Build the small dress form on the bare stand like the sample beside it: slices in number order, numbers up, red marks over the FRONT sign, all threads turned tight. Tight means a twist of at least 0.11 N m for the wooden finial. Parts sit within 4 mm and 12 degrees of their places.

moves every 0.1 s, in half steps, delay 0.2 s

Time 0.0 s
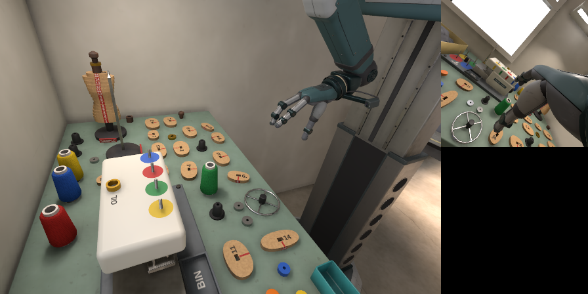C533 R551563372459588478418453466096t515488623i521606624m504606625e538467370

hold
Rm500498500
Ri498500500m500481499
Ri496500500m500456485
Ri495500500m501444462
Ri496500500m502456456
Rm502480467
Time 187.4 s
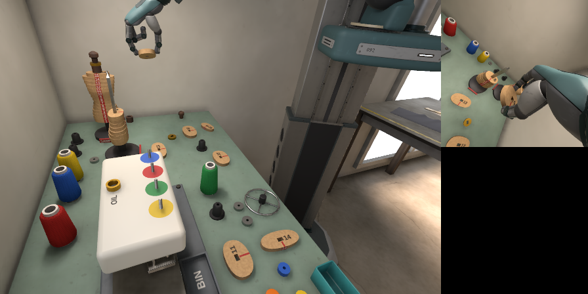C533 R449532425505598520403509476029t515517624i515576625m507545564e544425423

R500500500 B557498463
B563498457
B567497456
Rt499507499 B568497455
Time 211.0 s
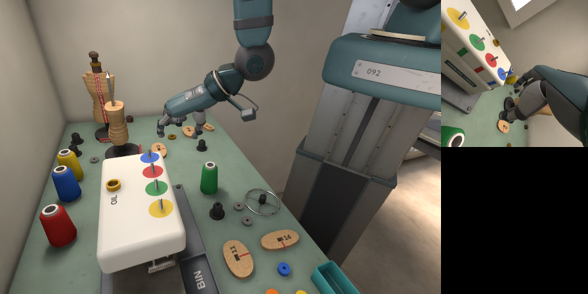C533 R484568362478593528405485474043t515507625i515586625m507544574e512432360

R570566407476496474500
R564566403480492472500
R563566399484488475500
R564568401484488479500
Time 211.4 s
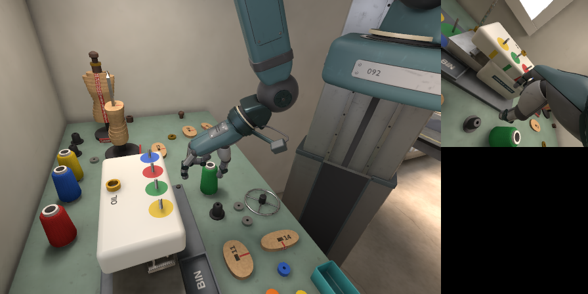C533 R499583343490599510403493476043t515507625i515586625m507544574e503447348

R568574407485486487500
R571576418485486493500
R559574441486490497500
R541564463490494499500
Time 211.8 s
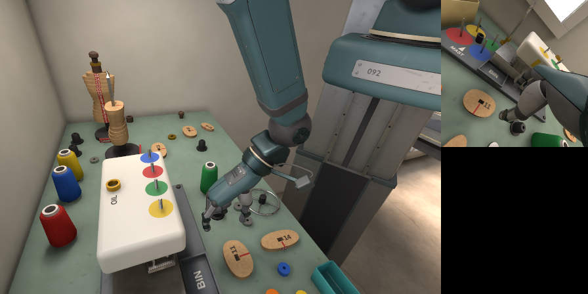C533 R513598324502600499406502467043t515507625i515586625m507544574e503462327

R521538484494496501500
R508514495
hold
hold
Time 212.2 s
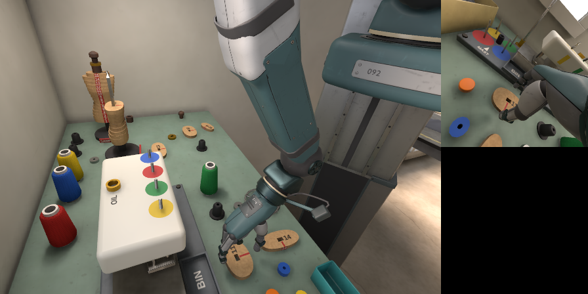C533 R521609317503600493407500463043t515507625i515586625m507544574e506479315

hold
hold
R500512500
R500524500
R500528500
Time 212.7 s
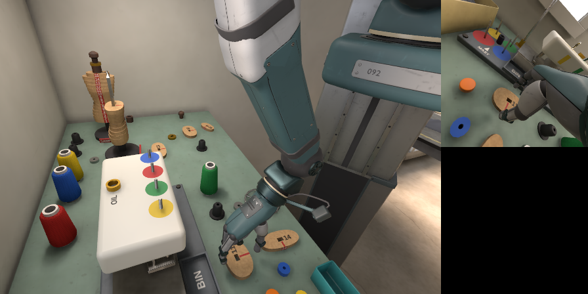C533 R521609317503600493407500463043t515507625i515586625m507544574e506480314

R500522500
R500512500
hold
hold
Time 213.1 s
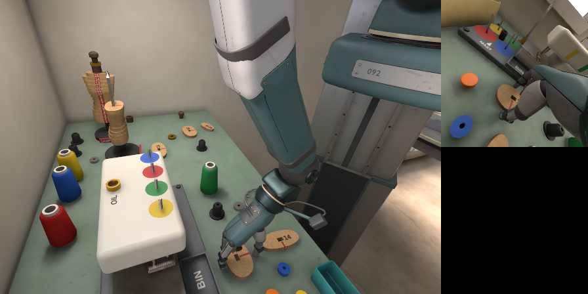C533 R521614317503600493407500463043t515507625i515586625m507544574e506485314

R500500500t501503500i500495500
hold
Ri500495500
Rt500503500i500495500
Rt500503500i500495500
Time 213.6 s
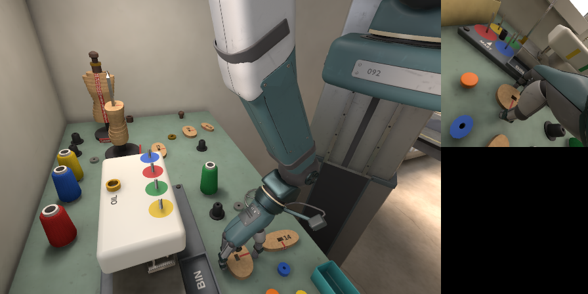C533 R521614317503600493407500463040t515509625i515583625m507544574e506485314

Rt500503500i500495500
Rt500501500i500498500
Rt500505500i500495500m500500498
Rt500506499i500494499m500500497
Rt500507499i500493499
Rt501507499m500500497
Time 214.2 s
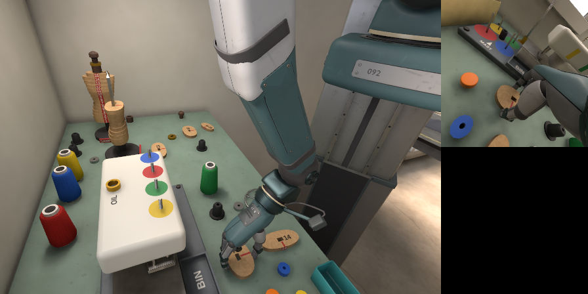C533 R521614317503600493407500463036t515510625i515579626m507544574e506485314

Rm500500497
Rm500500497
R500500500502498500500t500507500m500500497
R500500498510484505500
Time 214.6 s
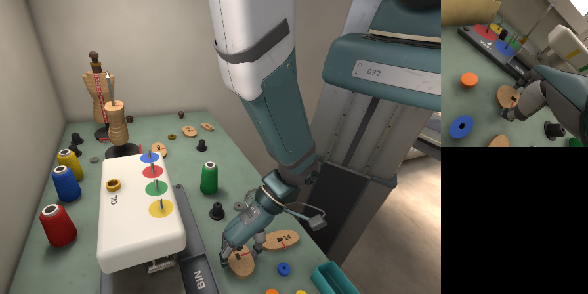C533 R521614317503600493407500463035t515511624i515578625m507544570e506485314

R502500496519468510500m500500497
R502500496525456514500
R504500494527450518500
R504500496526448522500
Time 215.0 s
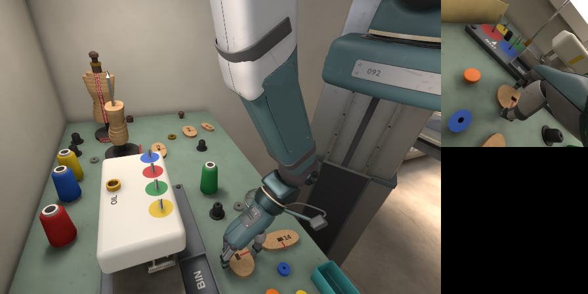C533 R521615317500600500412500453035t515511624i515578625m507544567e506485313

R506502497526450526500
R508502499524450530500
R508502499521452532500
R508504499519454536500
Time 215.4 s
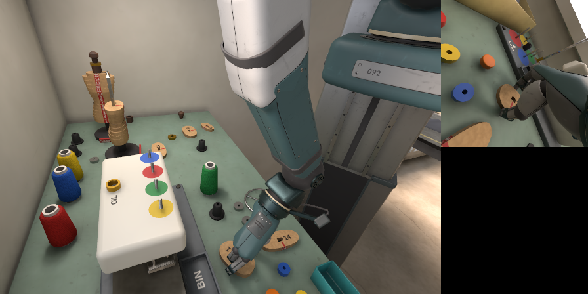C533 R521614316481597516435500424035t515511624i515578625m507544565e509486309

R508506501519456540500
R508506501515460541500
R508504503513468541500
R506496502508480529500
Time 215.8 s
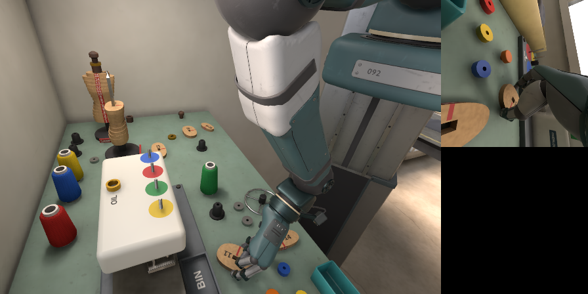C533 R521615316451585519464500407035t515511624i515578625m507544565e512495306

R504488500503490514500
R500468500501496506500
R498444500500498506500
R490412499499498512500
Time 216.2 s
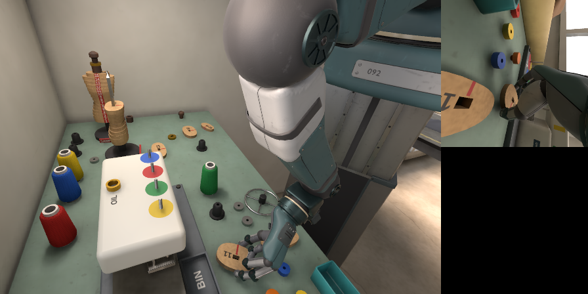C533 R522614316432572514480500402035t515511624i515578625m507544565e515504305

R478390500500496520500
R456384502500500526500t498507500i501493500m500501499
R435390507498508530500
R414402515496516528500
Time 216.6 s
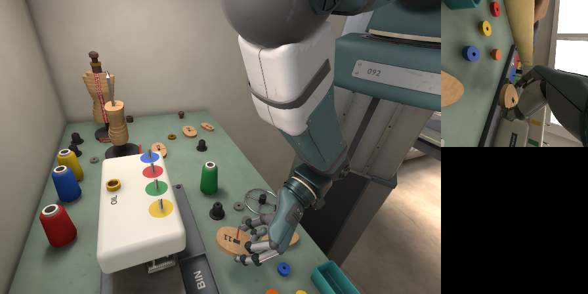C533 R519596316426566512482499402035t515511624i515578625m507544565e512492305

R400412524496522522500
R393424535497526516500t502507499i501493499
R392432547495528510500
R393440559494530505500
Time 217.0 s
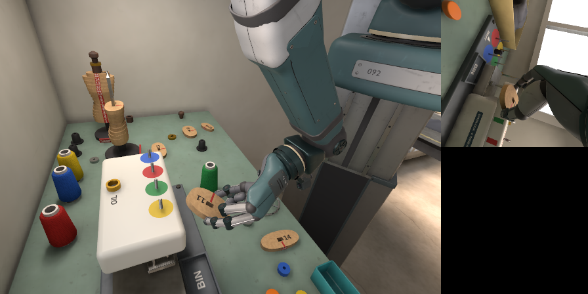C533 R503575319417552519474493404035t513511625i515578626m507545564e506473314

R392446567494532501500
R395452576492532497500
R399454584490532495500
R404458590491532491500
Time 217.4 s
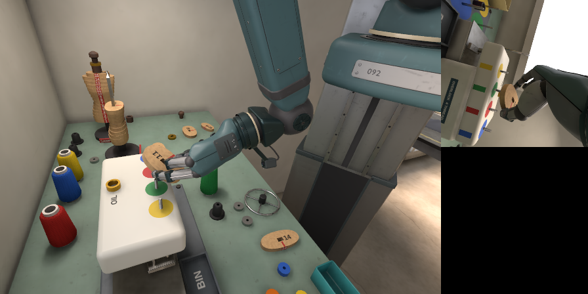C533 R480562331420549535454488412035t515511624i516578625m507545564e504452332

R408462597491532489500
R409464601489530487500
R413466605489530487500
R417466610487530485500
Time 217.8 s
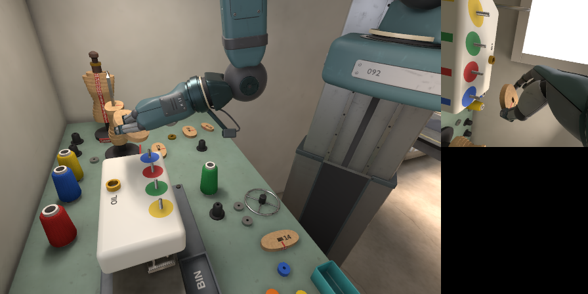C533 R460554350433556548435486426035t515511624i516578625m507545564e509436348

R421468612485530483500
R424468614486530481500
R428468616486528481500
R432466619484528479500
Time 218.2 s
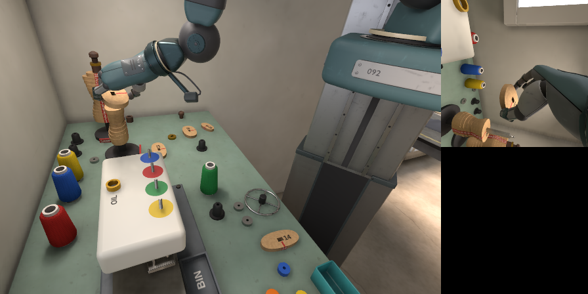C533 R443547373451568555419487443035t515511624i516578625m507545564e516428361

R436464617482528476500
R452466600484524479500
R469472578489518485500
R486484543495510492500
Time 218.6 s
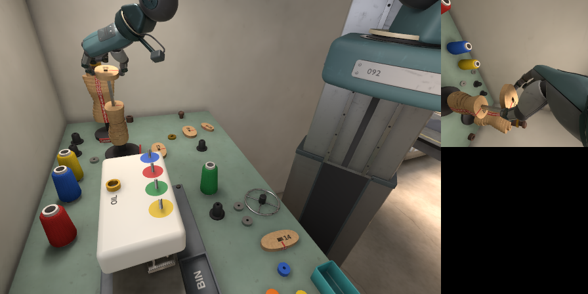C533 R429540398474580554408495462035t515511624i516578625m507545564e519426370

hold
R500500502
hold
R500504500
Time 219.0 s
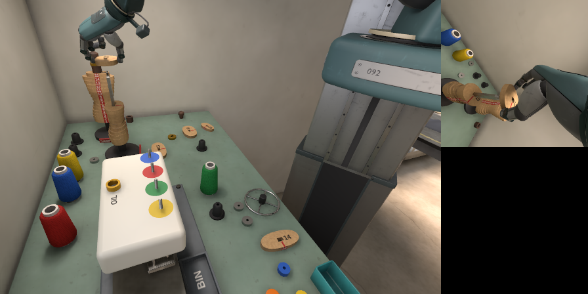C533 R426537408484585551404500470035t515511624i516578625m507545564e519427374

R498514500500502504500
R496526498
R496528498500502504500
R498524498
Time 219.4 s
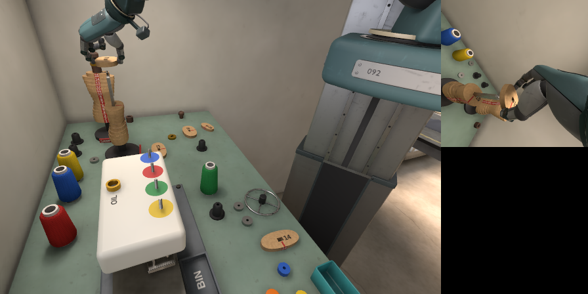C533 R426538408484584551404499471035t515511624i516578625m507545564e518428374

R500522500
R500520500500500500500
R500522500
R500522498
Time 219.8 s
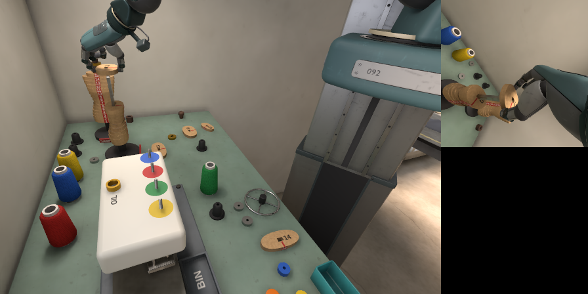C533 R425543408483584551404497471035t515511624i516578625m507545564e516431375

R500524498
R500528498
R500546500
R500564500
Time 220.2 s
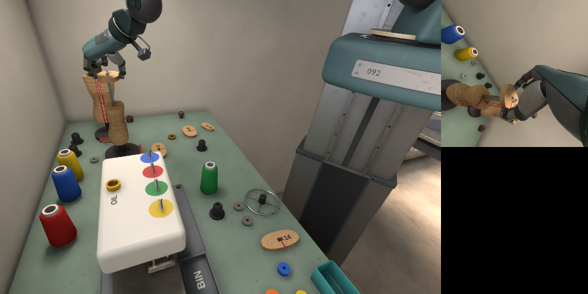C533 R425548408483584551404498471035t515511624i516578625m507545564e514434375

R500574500t502507500i500493499
R500570500
R502552500
R502532498t500506500i500495500
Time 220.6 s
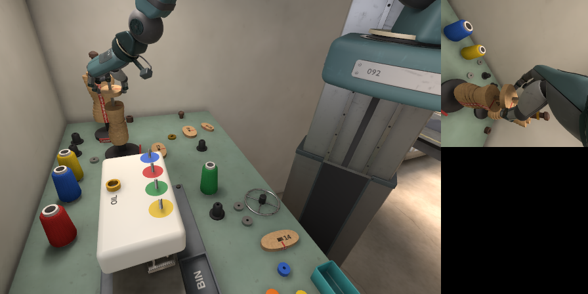C533 R425560408483585551404498471035t515511624i516578625m507545564e509443377

R500514498t499502500i500498500
Rt499499500i500501500
R500500500t500496500i500503500
Rt500495500i500505500
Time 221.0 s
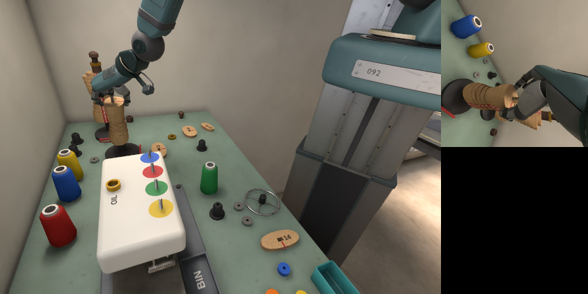C533 R425568408483584551404498471036t516511624i515578626m507545564e507449378

Rt500493500i500509500m500499504
Rt500498500i500507500m500500506
Ri500504500m500500506
Rm500500506
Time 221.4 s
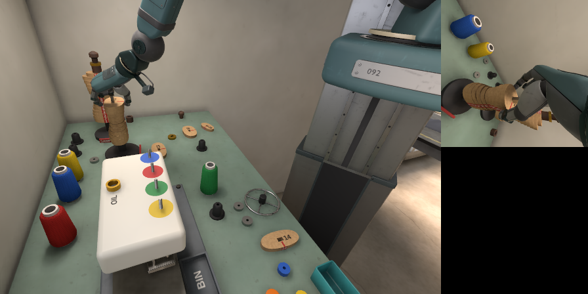C533 R425568408483584551404498471043t515506624i515584626m507544565e507449378

hold
Rm500499503
hold
hold
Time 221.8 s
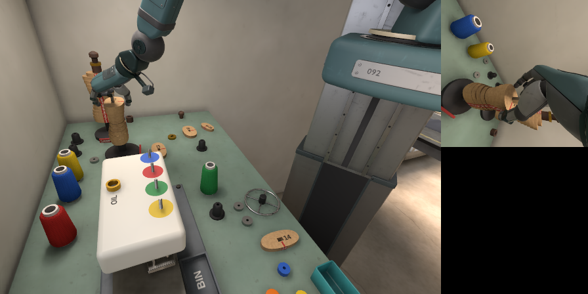C533 R425568408483584551404498471045t515506624i515588626m507544573e507449378

R503488492
R505480484500498500500
R510484475
R511496469498496500500
R511504467498496498500
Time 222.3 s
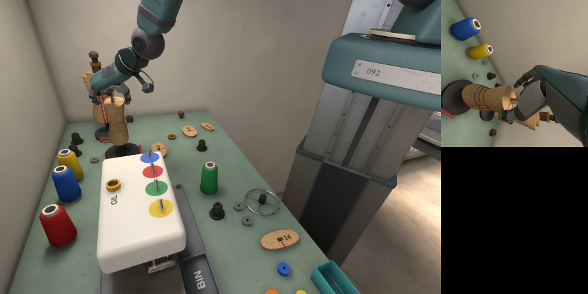C533 R425566406482584550404497471045t515506624i515588626m507543574e507447377

R513510465498496498500
R518514453496494498500
R523516436496494498500
R531522414494490498500
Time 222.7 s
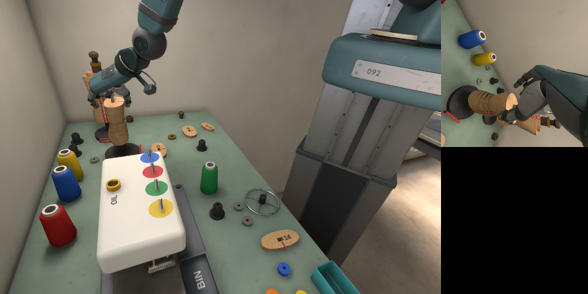C533 R428567400482585549405498468045t515506624i515588626m507543574e507445374

R539526397494488498500
R541528387494484498500
R539526387494484496500
R534524404494486496500
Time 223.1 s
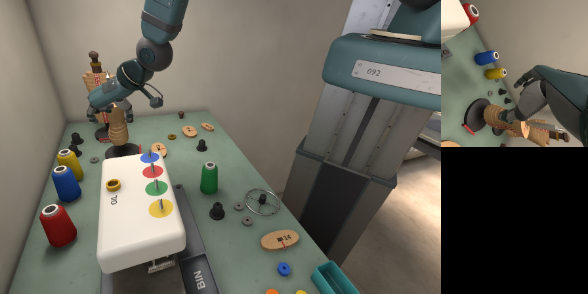C533 R434571383480587545408498462045t515506624i515588626m507543574e506444367

R526518428496490498500
R515510459
R505504482498498498500
hold
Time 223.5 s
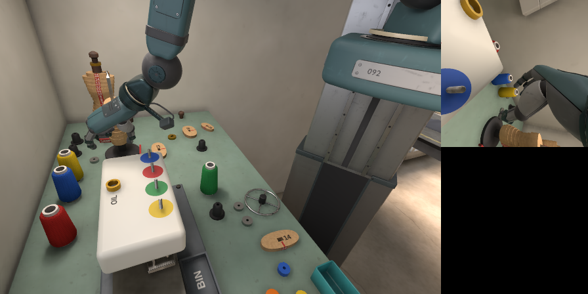C533 R441576363477589540412499453045t515506624i515588626m507543574e505444357

R500500498500500500500
hold
R500500500
hold
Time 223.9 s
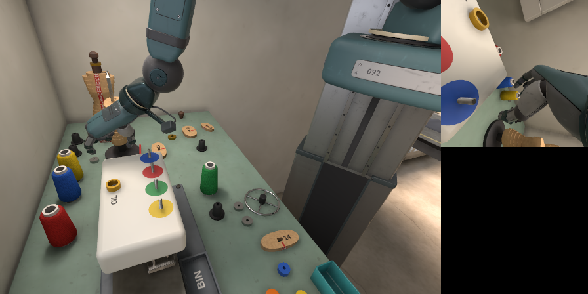C533 R442576361477589539412499452045t515506624i515588626m507543574e505444356

B495500499
B487500496
B477500493
B468500489
B459501486
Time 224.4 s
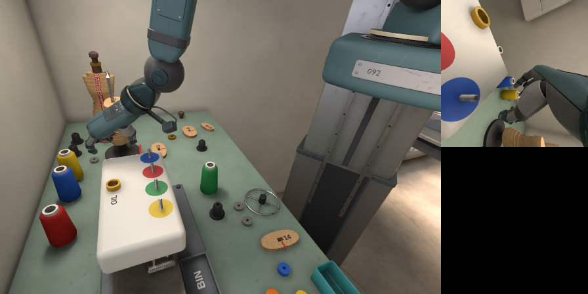C533 R442577362478589539412499452045t515506624i515588626m507543574e506445358

B451501484
B444501484
B439501483
B435501481
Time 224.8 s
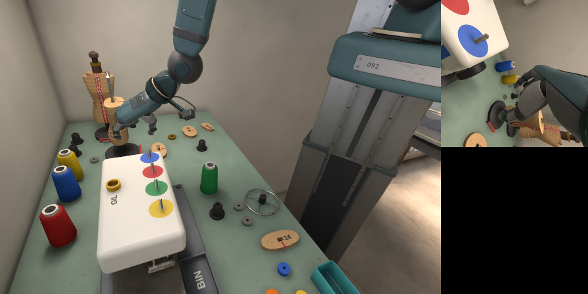C533 R452577381479589540410499456045t515506624i515588626m507543574e515445375

B431502481
B429502481
B428502481
B429501483
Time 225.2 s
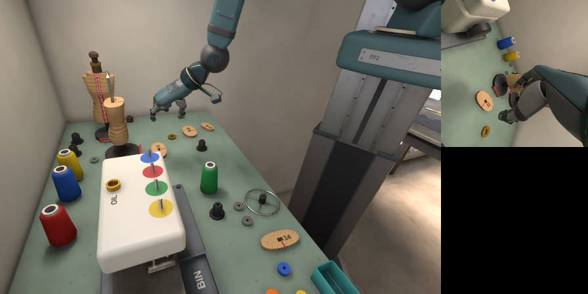C533 R468577411481589541408499460045t515506624i515588626m507543574e531445401

B431501482
B435501482
B439501482
B444501485
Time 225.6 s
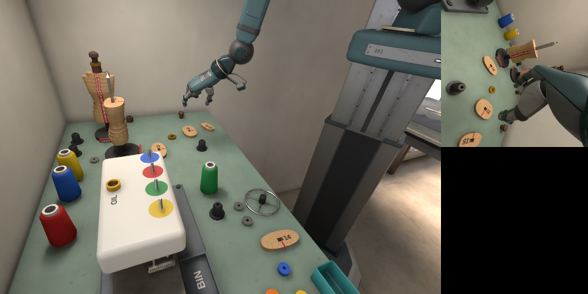C533 R488576442483589542406499465045t515506624i515588626m507543574e550445428

B452501487
B460501490
B468501492
B477500495
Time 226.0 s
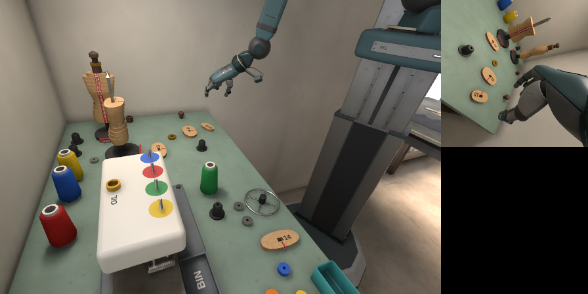C533 R505576467485589543405499470045t515506624i515588626m507543574e566445450

B487500498
hold
hold
hold
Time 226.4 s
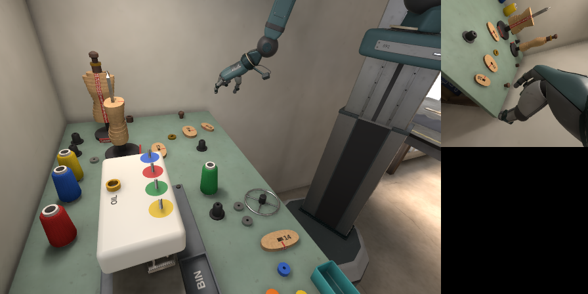C533 R513576477486589543404498472045t515506624i515588626m507543574e574445459

hold
hold
hold
hold
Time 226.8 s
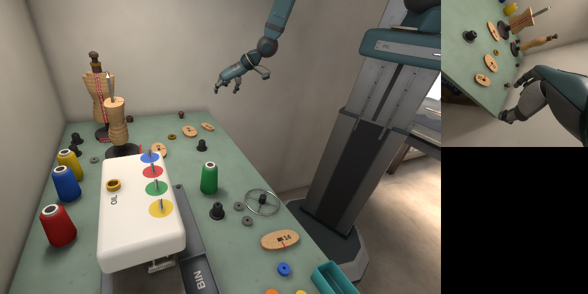C533 R513577477486589543404499472045t515506624i515588626m507543574e574445459

R481516486500498500500
R460532473498494500500
R441554459496492498500
R428566448496490498500
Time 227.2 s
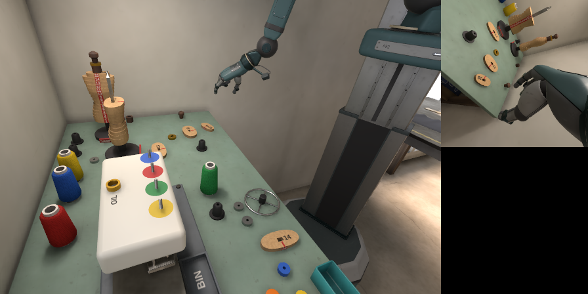C533 R511578476486589543404499471045t515506624i515588626m507543574e573446459

R421574441496490498500
R419574439496490498500
R417572439496492498500
R421568439496492500500
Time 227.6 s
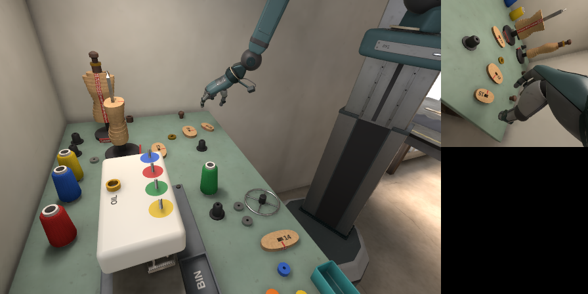C533 R497591467485591540406500465045t515506624i515588626m507543574e566461453

R438562451
R459552464498496502500
R480530480
hold
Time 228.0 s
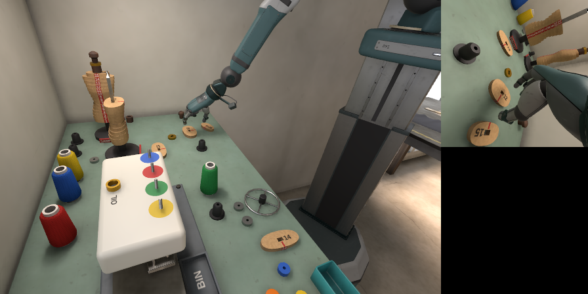C533 R481605456485592537408501460045t515506624i515588626m507543574e563482447

R500500496500500500500
hold
hold
hold
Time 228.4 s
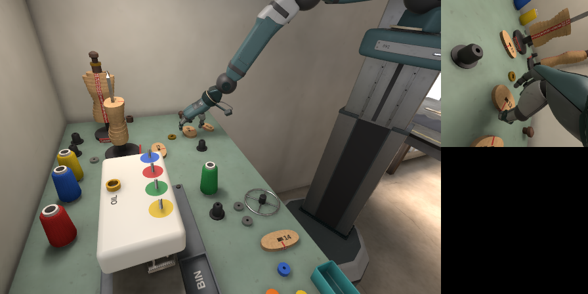C533 R479609453484592536409500459045t515506624i515588626m507543574e563488446

hold
R498512500
R498524498t500505500i500496500
R500528498
R502522500i500496500
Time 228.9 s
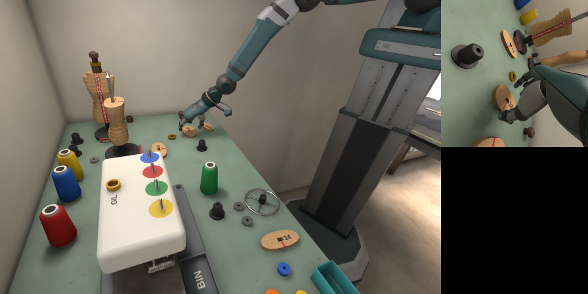C533 R479611453484592536409500459045t515506624i515588626m507543574e563489446

R502514500t500504500i500496500
Rt500504500i500496500
Ri500495500
Rt500503500i500495500
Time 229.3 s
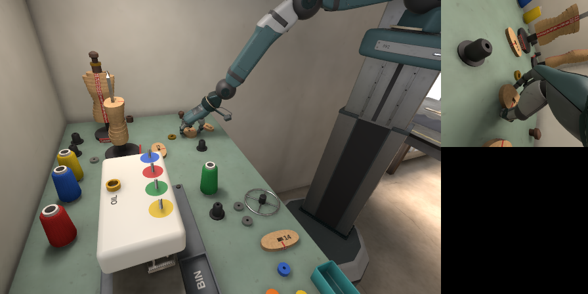C533 R479615453484592536409500459037t515511624i515582626m507543574e564494446

Rt500503500i500495500
Ri500497500
R500494500t500506499i501495499m500500497
R504468494
R515438485500498500500t501508499i501493499m500500497
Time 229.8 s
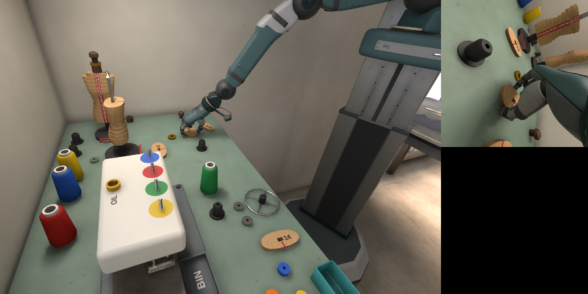C533 R479615453484592536409500459033t515513624i515579626m507543574e564494446

R537416465500494500500m500500497
R561408447500490500500m500500497
R578408436500488500500t500507500m500500497
R588412433500488498500
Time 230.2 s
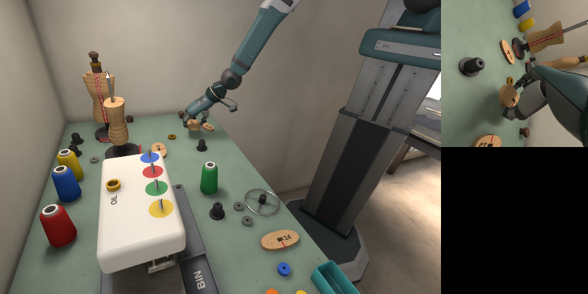C533 R484601448483592536410500457032t515514624i515579625m507543570e563480444

R590416433498488498500m500500497
R590414435498488498500
R589412437500486496500
R587408437500486496500m500501499
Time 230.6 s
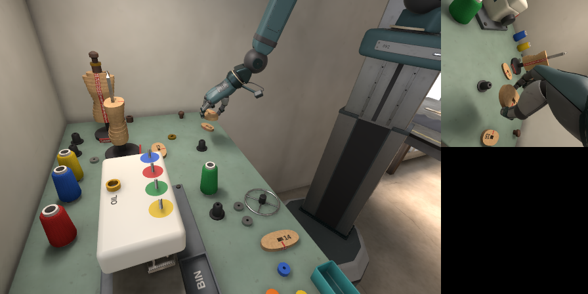C533 R502583434479592534414499449032t515514624i515579625m507543566e567454437

R584406435498486498500
R582406435498484498500
R580406432500482498500
R578406430500482498500
